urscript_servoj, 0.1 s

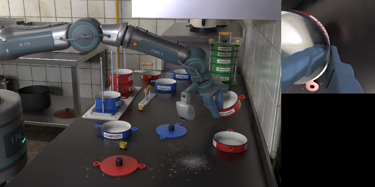R joints -6 74 36 22 47 -139, 888 165 42, 37 32 -87, -62 -61 -49, 3. Torso joints 19. Base. Camera 754 -1013 505, -13 94 -32, 99 13 0
servoj([-0.1119, 1.2940, 0.6239, 0.3875, 0.8255, -2.4322])
rq_move(245)
set_torso([0.019])
set_base([0.000, 0.000, 0.0000])

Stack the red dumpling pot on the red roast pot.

servoj([-0.1787, 1.2207, 0.8068, 0.3068, 0.5739, -2.2329])
rq_move(255)
set_base([0.000, 0.000, -0.0001])
